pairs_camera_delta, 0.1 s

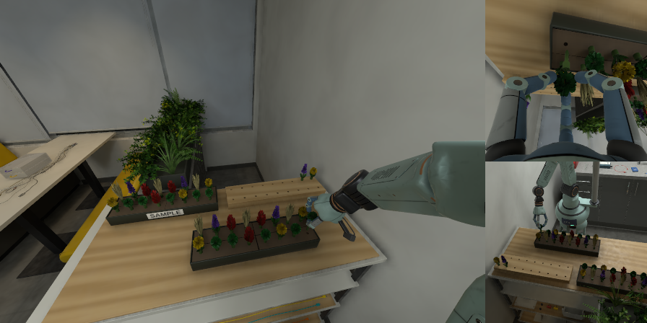R 261 204 599, -14 54 83, -97 -24 -1, 34, tips 0 -26 146, 21 12 145, -21 12 145. Base. Camera 660, 0 -84 -54

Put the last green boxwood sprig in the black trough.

position x=+3 y=+6 z=-5 rotation rx=-0.5 ry=+0.4 rz=-0.6 grip=-15 thumb thumb_x=+0 thumb_y=+3 thumb_z=-2 index index_x=-5 index_y=-3 index_z=-2 middle middle_x=+5 middle_y=-2 middle_z=-2 | base forward=+0 left=+0 turn_left=+0.0
